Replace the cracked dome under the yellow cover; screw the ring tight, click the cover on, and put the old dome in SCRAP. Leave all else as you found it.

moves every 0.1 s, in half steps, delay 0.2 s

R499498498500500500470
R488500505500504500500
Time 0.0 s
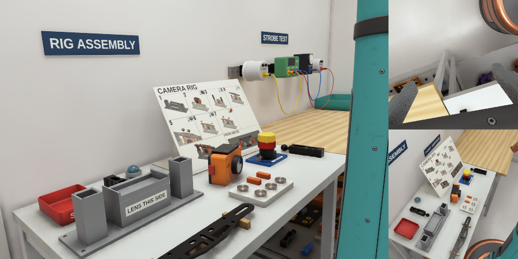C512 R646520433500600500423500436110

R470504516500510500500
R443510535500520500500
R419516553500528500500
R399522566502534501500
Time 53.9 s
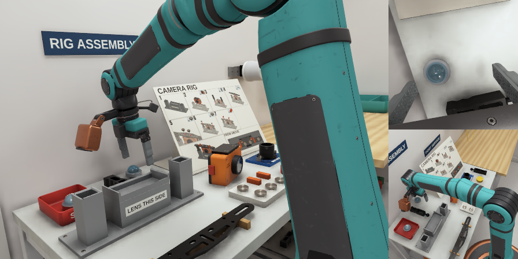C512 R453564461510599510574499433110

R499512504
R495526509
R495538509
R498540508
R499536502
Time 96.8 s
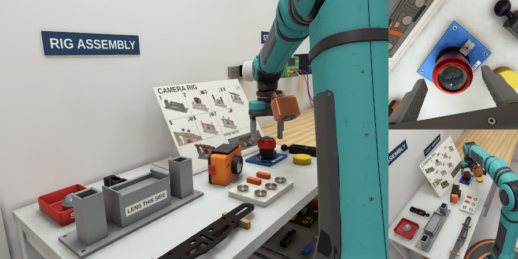C512 R557556491500600500598500519080

R582492462500468500500
R593532455501466498500
R595562454501466498500
R588576458501466498503
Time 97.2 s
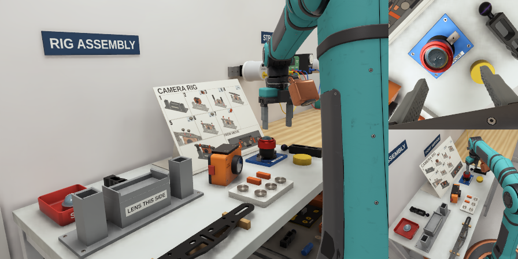C512 R568551486500600500594501535077

R571572465500472500500
R552558472500478500500
R532534483501486498500
hold
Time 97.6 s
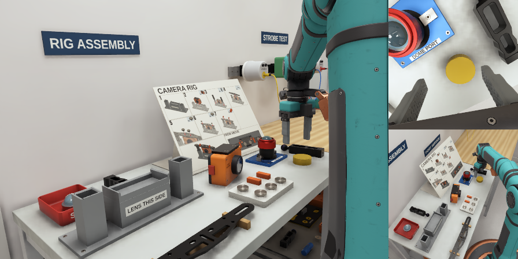C512 R580563481499600500587501550080

R506504495
R501498496500500500500
hold
hold
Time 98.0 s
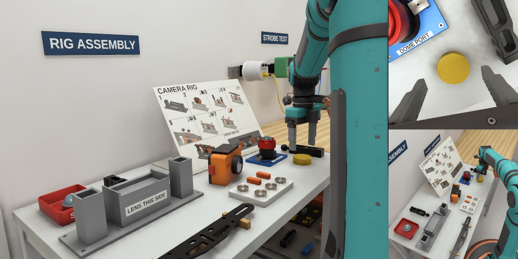C512 R582565480500600500585500553080

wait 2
R501514498
R501532498
R501550498
R501554498
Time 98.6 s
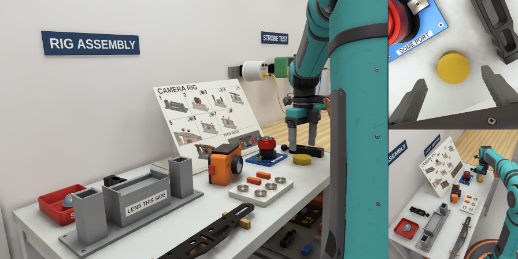C512 R582567480500600500585500552080

R499548496
R499536496
R499520498
hold
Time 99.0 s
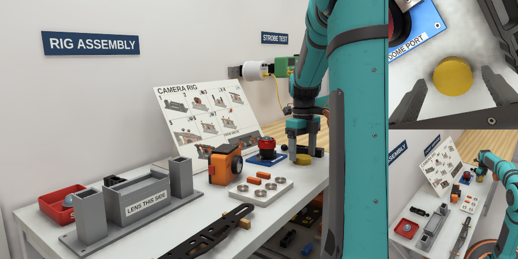C512 R582575480500600500585500552080

R501502498
R501500498500500500460
R501498498500500500460
R501498498500500500460
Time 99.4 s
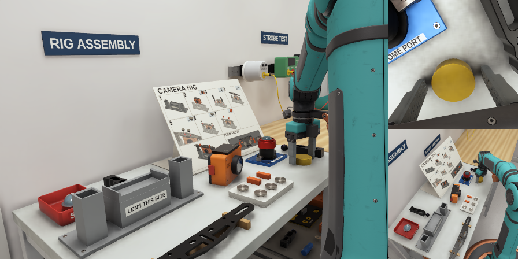C512 R582576480500600500585500552078

R499496498500500500460
R499496498500500500490
R499496498500500500490
R501498498502500501490
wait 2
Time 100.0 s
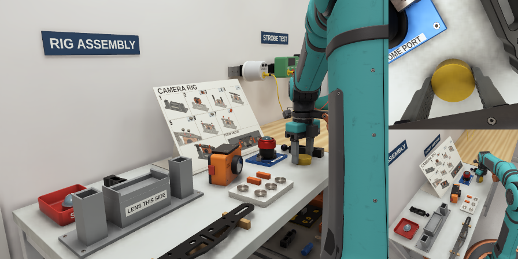C512 R582576480500600499585500552055

hold
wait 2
R499478498
R499456498
R496424499501494498500
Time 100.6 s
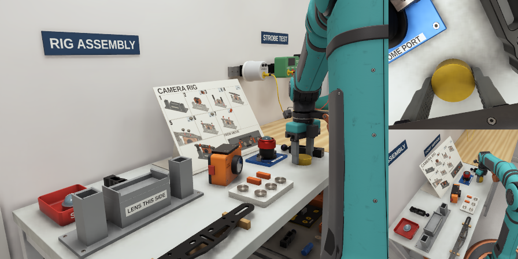C512 R582577480500600500585500552055

R491400502500486500500
R474388509500478500500
R455392518500472500500
R428410531500470500500
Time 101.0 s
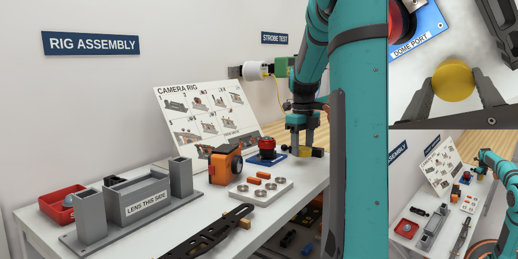C512 R581565480500600500583500556055

R409432539500468500500
R399460545500468500500
R397484544500470500500
R414504537500476500500
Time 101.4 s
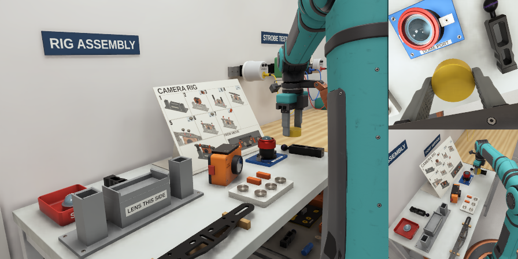C512 R573553484500600500574500567055

R436514527501482502500
R463512512
hold
R494502500500498500500
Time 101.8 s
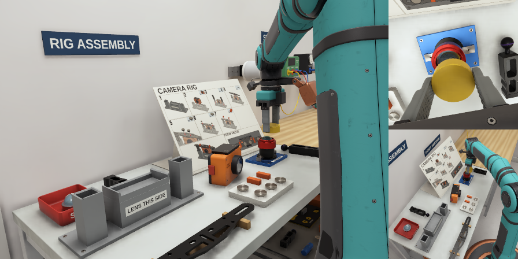C512 R558552491501600500564500577055

hold
hold
hold
R501506496
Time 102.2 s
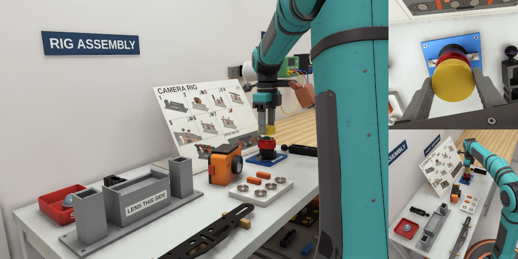C512 R556553491500600500562500578055

R501514496
R501520496
R501518498500502500500
R499514498502516501500
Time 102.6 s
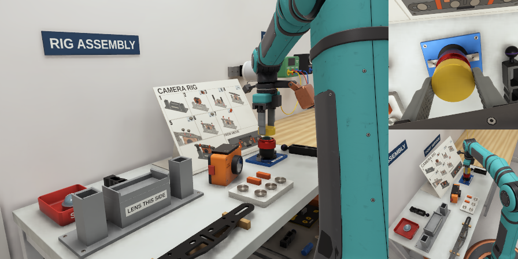C512 R556554491500600500562500578055

R499510498502532501500
R499508498502550501500
R501506498500564500500
R501506498500572500500
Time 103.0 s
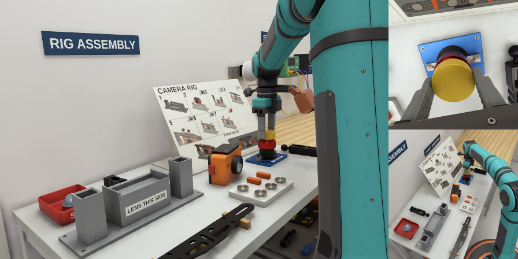C512 R556558491500600500569500572055

R501506498500574500500
R499504498500568500500
R499502498500558500500
R499500498500538500500
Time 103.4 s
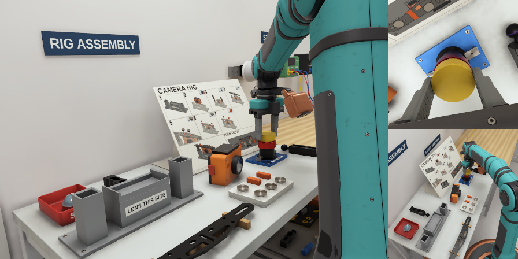C512 R556559491500600500591500541055

R501500498
hold
hold
R501500498500500500500
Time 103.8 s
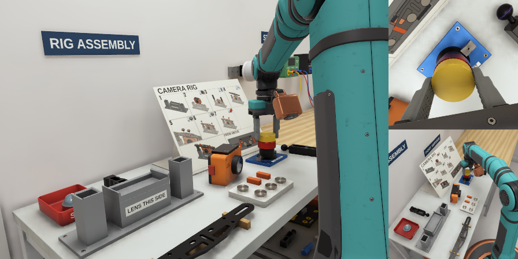C512 R556559491500600500598500521055

hold
hold
R501506498
R501510498
R501516498
R501520498
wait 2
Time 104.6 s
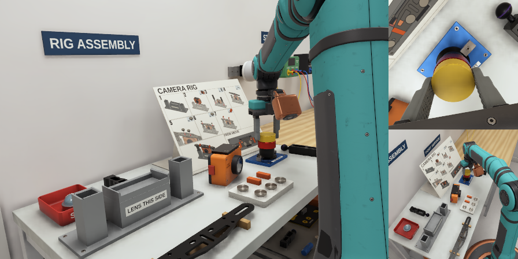C512 R556560491500600500598500520055

R501510498
R501504498
R501498498
R501494498
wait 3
R501496498500500500523
R501494498
R501476498
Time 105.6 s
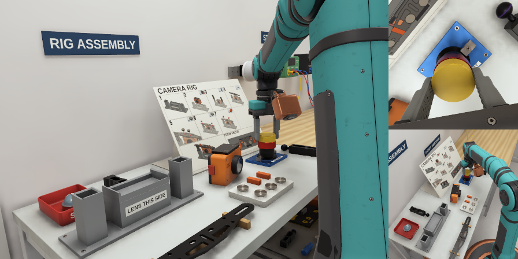C512 R556560491500600500598500520055

R499456496
R499438489
R500430479
R501420463
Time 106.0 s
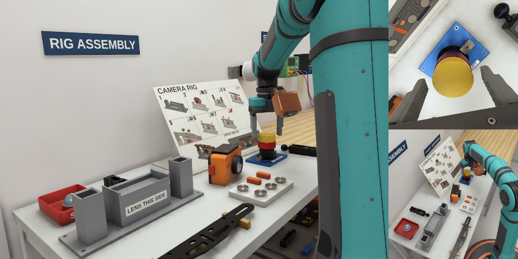C512 R556555491500600499598500520078

R500414450
R500420446
R499436454
R501460469
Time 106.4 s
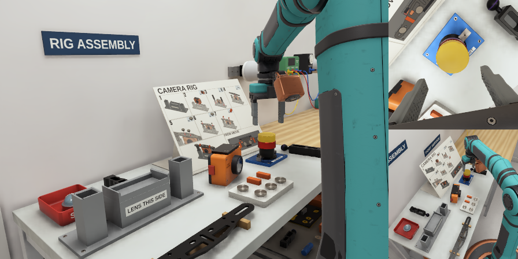C512 R556542485500600500598500520078

R501478484
hold
hold
hold
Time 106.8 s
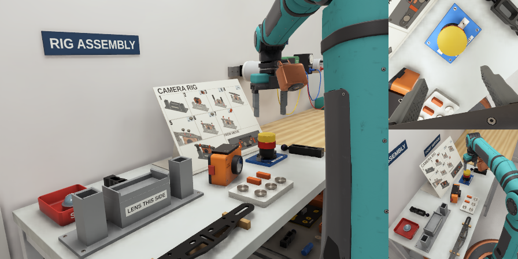C512 R556538481500600499598500520078

hold
hold
hold
hold
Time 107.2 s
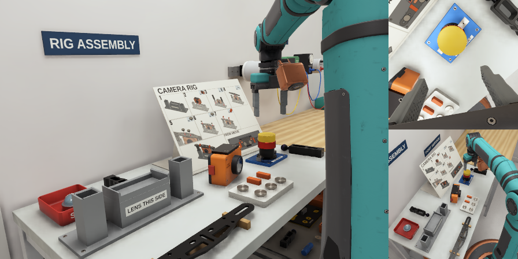C512 R556538481500600499598500520078

hold
hold
hold
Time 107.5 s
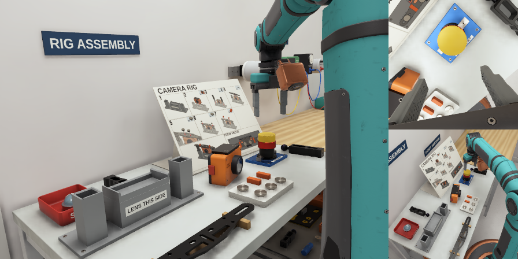C512 R556538481500600499598500520078

hold
hold
hold
hold
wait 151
done
